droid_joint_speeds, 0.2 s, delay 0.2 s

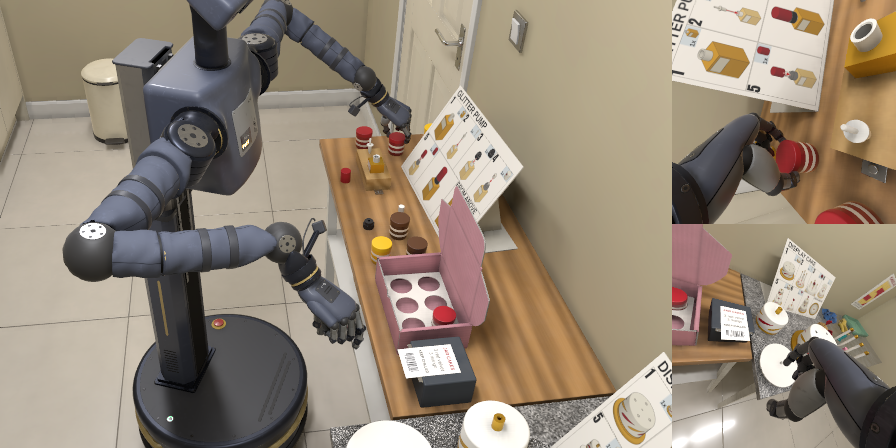R joints 62 96 -69 129 54 -59 60, 441 -419 202, 5 -2 -100, 96 -26 5, 38, tips 15 10 124, 14 83 125, 7 44 74, -10 40 66, -21 39 60. L joints 92 101 -123 105 54 -21 4, 404 559 55, 10 33 -94, -95 30 0, 29, tips 15 -16 124, 17 -76 125, 6 -44 68, -9 -40 60, -21 -39 54. Torso joints 717. Base. Camera 610 -1308 1187, -16 77 -62, 97 23 4

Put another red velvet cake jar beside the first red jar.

[0.00, 0.01, 0.00, 0.00, 0.00, 0.01, 0.00, 0.60, 0.000, 0.000, 0.000, 0.000, 0.000, 0.000, 0.000, 0.000, 0.000, 0.000, 0.000, 0.000, 0.000, 0.000, 0.000, -0.07, 0.15, 0.36, 0.17, 0.35, -0.26, -0.36, 0.86, 0.000, 0.000, 0.000, 0.000, 0.000, 0.000, 0.000, 0.000, -0.007, 0.000, 0.000, 0.000, -0.001, -0.002, -0.005, 0.000, 0.000, 0.000, 0.00]
